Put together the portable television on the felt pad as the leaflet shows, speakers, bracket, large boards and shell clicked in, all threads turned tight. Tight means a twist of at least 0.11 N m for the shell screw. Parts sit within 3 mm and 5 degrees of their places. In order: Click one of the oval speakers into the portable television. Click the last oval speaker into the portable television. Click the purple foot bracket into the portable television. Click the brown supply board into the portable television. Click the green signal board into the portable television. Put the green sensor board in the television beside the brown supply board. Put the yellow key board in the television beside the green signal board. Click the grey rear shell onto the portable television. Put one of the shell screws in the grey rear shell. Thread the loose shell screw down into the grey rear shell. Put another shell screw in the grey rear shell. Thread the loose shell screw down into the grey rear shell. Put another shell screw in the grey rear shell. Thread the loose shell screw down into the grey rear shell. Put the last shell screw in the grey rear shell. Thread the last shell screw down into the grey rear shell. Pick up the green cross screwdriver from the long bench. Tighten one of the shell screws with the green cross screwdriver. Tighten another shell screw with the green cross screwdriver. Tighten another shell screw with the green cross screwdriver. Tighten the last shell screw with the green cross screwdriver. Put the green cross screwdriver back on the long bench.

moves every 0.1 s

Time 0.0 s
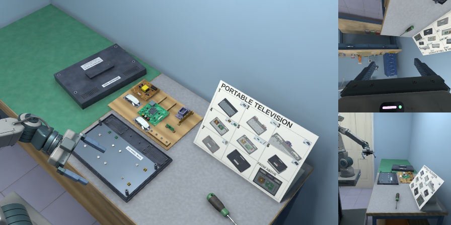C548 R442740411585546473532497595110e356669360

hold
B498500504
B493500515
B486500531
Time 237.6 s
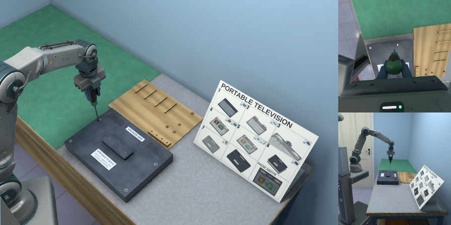C548 R423765508498600502569500573031e386673434

hold
hold
hold
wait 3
R500501504
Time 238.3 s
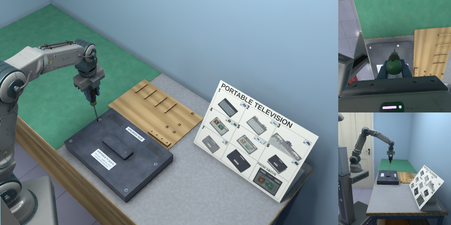C548 R422765508498600501567500575031e386673434

R501503509
R501505514
R502506515
R501506511501501500500
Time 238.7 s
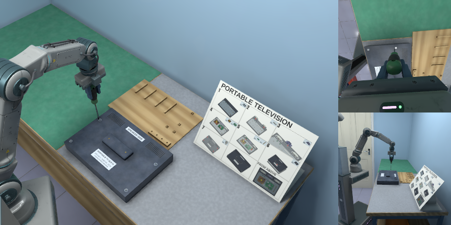C548 R423767513498600501567500575031e389675438

R501506506
R500506502
R500506500
R500506500
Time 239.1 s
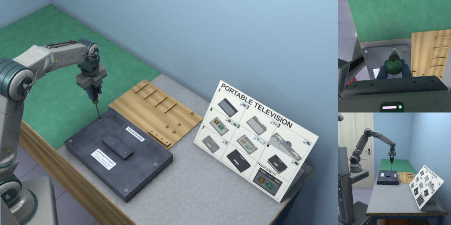C548 R423769514498600502567500574032e390676440

R500505500
hold
hold
R499505500500521500500
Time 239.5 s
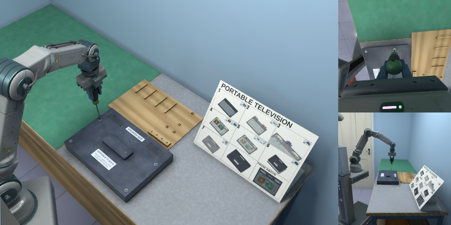C548 R423769514498600502567500574031e390676440

R498505500500542500500
R497505500500553500500
R498505500500554500500
R498505500500554500500
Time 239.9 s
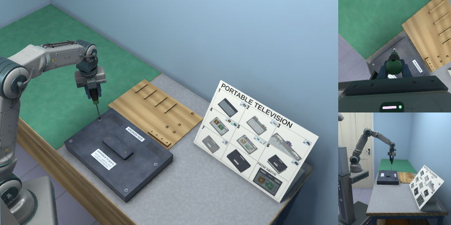C548 R422770514500600502598500518031e386675441

R498505501500554500500
R498505501500554500500
R498505501500554500500
R498505502500554500500
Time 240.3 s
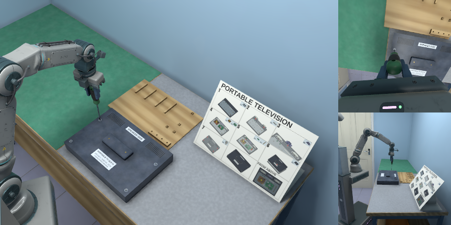C548 R421770514502600502584500446031e382675443

R499505502500554500500
R499505502501554501500e496501506
R499505502501552501500e497501505
R499505502501538500500
